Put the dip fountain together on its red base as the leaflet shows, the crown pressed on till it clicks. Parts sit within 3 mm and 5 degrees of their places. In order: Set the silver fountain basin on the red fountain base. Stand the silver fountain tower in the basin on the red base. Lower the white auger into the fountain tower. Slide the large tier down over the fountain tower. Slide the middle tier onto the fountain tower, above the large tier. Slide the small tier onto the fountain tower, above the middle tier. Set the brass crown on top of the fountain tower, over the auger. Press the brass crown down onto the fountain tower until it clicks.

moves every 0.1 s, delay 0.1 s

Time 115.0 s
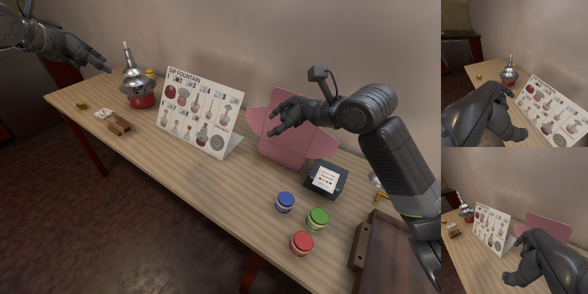C544 R536580361436576513520500598040t515509625i515585625m506544574r490541565l478540559e609592282 L421551387558574534554496416049t515498624i515410626m506456574r490460566l479461560e380543282 E511545

B506442504
B507439504
B507438504
B507439505
B506442504
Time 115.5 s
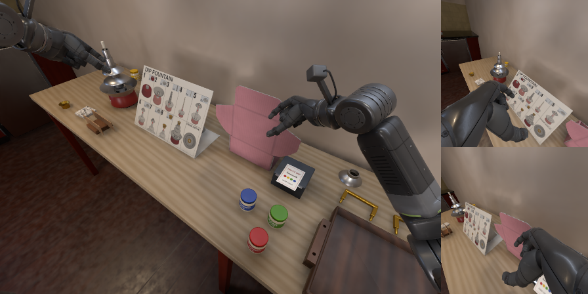C544 R534580362435575513520500598040t515509625i515585625m506544574r490541565l478540559e606592283 L419551387558574534554497416049t515498624i515410626m506456574r490460566l479461560e378543281 E511545

L501498498 B506449504
B505457503
B504466502
B502477501
B501489501
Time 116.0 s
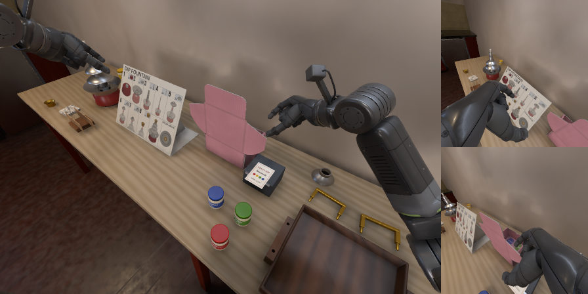C544 R533580362435575513520500598040t515509625i515585625m506544574r490541565l478540559e601592283 L418550387557575534554497416049t515498624i515410626m506456574r490460566l479461560e374543282 E511545

hold
hold
hold
hold
hold
